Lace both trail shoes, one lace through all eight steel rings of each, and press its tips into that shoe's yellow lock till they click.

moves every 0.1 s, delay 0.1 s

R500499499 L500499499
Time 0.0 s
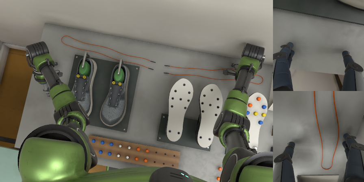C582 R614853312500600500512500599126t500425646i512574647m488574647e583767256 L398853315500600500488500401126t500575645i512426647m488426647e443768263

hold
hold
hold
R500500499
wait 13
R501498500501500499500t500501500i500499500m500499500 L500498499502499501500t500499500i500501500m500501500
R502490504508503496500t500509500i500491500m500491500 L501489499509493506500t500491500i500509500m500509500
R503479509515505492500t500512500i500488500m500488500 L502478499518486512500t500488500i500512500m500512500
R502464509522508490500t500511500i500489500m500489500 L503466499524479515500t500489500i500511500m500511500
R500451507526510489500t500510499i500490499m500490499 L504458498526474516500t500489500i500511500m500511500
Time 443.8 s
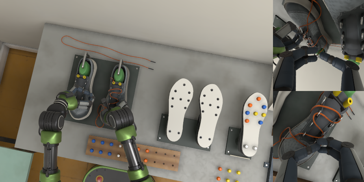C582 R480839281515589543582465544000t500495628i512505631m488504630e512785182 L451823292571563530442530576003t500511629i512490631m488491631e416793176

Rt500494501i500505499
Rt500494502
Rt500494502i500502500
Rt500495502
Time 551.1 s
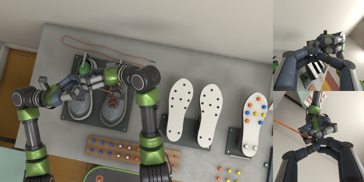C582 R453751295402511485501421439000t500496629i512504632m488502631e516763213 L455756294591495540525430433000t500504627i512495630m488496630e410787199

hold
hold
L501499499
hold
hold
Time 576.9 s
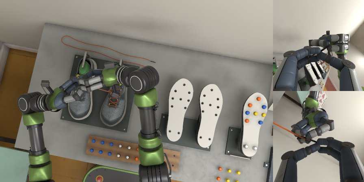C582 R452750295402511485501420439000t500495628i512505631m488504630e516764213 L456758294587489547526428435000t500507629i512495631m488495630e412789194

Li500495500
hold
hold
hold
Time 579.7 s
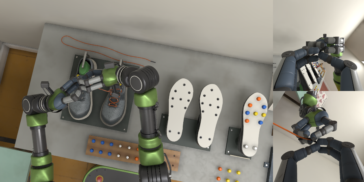C582 R452750295402511485501420439000t500495628i512505631m488504630e516764213 L456756294585480548518425437000t500507630i512494631m488495631e413790192

Lt500498499i500502499m500501499
Lt500496497i500504498m500502498
hold
Lt500497499i500503499m500501499
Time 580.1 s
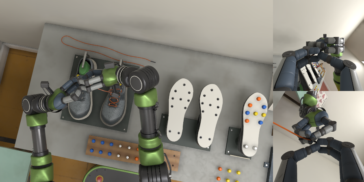C582 R452750295402511485501420439000t500495628i512505631m488504630e516764213 L456756294585480548518425437000t500506629i512495631m488497630e413790192

hold
hold
hold
hold
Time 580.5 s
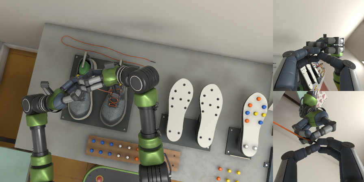C582 R452750295402511485501420439000t500495628i512505631m488504630e516764213 L456756294585480548518425437000t500506629i512495631m488497630e413790192

hold
hold
Rt500501500
Rt500498501i500501500m500501500 Lt500498498m500502499
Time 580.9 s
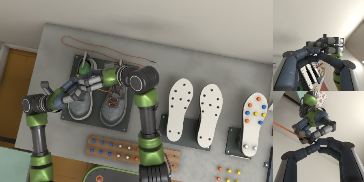C582 R452750295402511485501420439000t500495628i512505631m488504630e516764213 L456756294585480548518425437000t500506629i512495631m488497630e413790192

Rt500495502i500504500m500504501
Rt500494502m500505501
Rt500494502i500504500
Rt500495501
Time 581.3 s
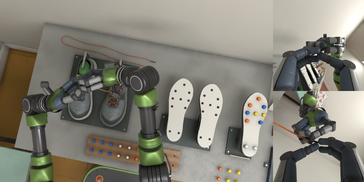C582 R452750295402511485501421439000t500492629i512509631m488508631e516764213 L456756294585480548518425437000t500505628i512495631m488497630e412790192

Rt500495501i500501500 Lt500499500
hold
hold
Rt500497502
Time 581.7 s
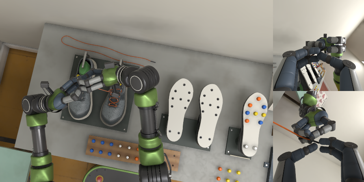C582 R452750295402511485501421439003t500489629i512510631m488509631e516764213 L456756294585480548518425437000t500505629i512495631m488497630e413790192

R504500499 L499500499501500502500
R511499500 L494503499501500504500
R519500501500501500500 L493508506502500511500
R526500502500502499500t500501500 L499513518502500519500
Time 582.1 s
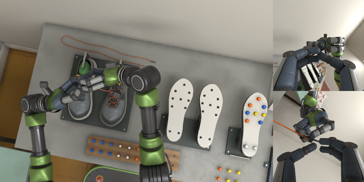C582 R454750295402511485500421439006t500487630i512510631m488509631e517763213 L454757294586483548521426436000t500505629i512495631m488497630e412789193

R531505502500505497500 L506518528503499527500
R535511502500510494500t500502499 L510523532503499531500
R537519502499514492500 L510529530502500533500
R538524501499516490500 L509533524501501534500
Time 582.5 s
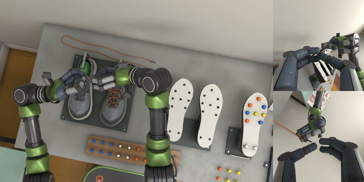C582 R466754297401516495490421440004t500488630i512510631m488509631e521767210 L457766305587511548544439434000t500505629i512495631m488497630e410785204

R537529500497516488500t500501500 L506538518499502535500
R535534500496516487500 L505542513497502535500
R531538499494516487500 L504545510496502534500
R526542499492516488500 L504546508496502534500
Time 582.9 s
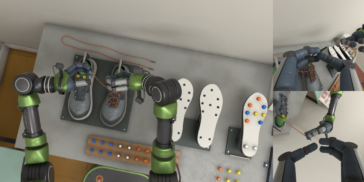C582 R478765298406531513467421447003t500489630i512510631m488509631e524772204 L458781310576546546563459434000t500505629i512495631m488497630e411781212

R523545498491515488500 L503546507496502534500t500498499
R522545498490514488500 L504546507496503534500
R521546498490514488500 L503546505496503534500
R520545498490514488500 L503546502496503535500
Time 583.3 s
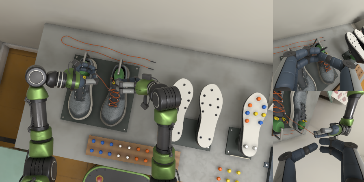C582 R486781298414546524448422464003t500489630i512510631m488509631e524776199 L459798313554574540573483433000t500505629i512495631m488497630e415778218

R519543498491513489500 L502544497497503535500i500503498
R517539498492512489500 L500542491498503534500
R515535498493511491500 L498540483499503534500
R513530498494509492500 L496539475499504534500
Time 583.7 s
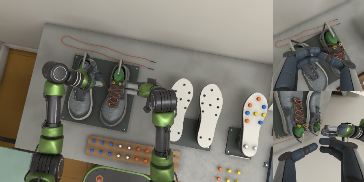C582 R492796298425559531435427480003t500489630i512510631m488509631e523779196 L458814311521591536571510431000t500505629i512495631m488497630e422777219

R511525498495508493500 L499537472500504531500
R509520498495506494500 L505537474500503525500
R507515499496505496500 L511533480500502516500t500498499m500503499
L514528486500501508500
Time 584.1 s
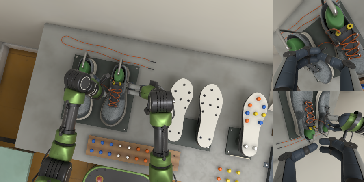C582 R496804298432566533428431490003t500489630i512510631m488509631e522779195 L459827303494594534562531428000t500505629i512495631m488497630e428779213

L512519493
R500500499 L507510496500500501500
hold
hold
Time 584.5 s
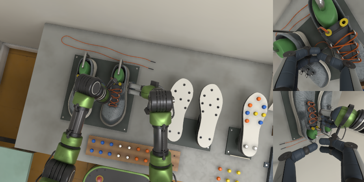C582 R496805298433566533428431491003t500489630i512510631m488509631e522779195 L462832301491593534561532428000t500505629i512495631m488497630e430780212

hold
hold
hold
L500499500
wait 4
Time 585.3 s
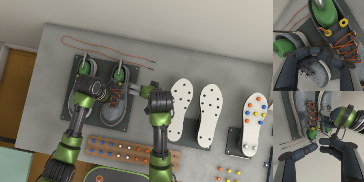C582 R496805298433566533428431491003t500489630i512510631m488509631e522779195 L462832301491594534561532428000t500505629i512495631m488497630e430780212

L502498499501501499500
L503498499
L504499499
L505499498
L506499498
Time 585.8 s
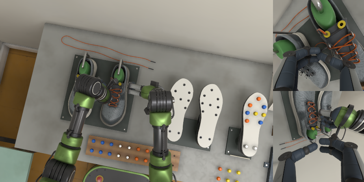C582 R496805298433566533428431491003t500489630i512510631m488509631e522779195 L463832301492593535561532427000t500505629i512495631m488497630e430780212

hold
hold
hold
hold
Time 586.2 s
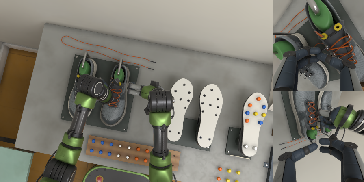C582 R496805298433566533428431491003t500489630i512510631m488509631e522779195 L464832301492593535561532427000t500505629i512495631m488497630e431780212

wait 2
L502500498499501495500
L503501498498501491500
L504502498497501487500
L505501498496501486500
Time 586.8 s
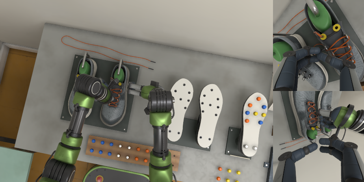C582 R496805298433566533428431491003t500489630i512510631m488509631e522779195 L465832301500594533562526426000t500505629i512495631m488497630e429780212

L505501498496501485500
L505500498497502485500
L505500498497502485500
L505499498498501485500
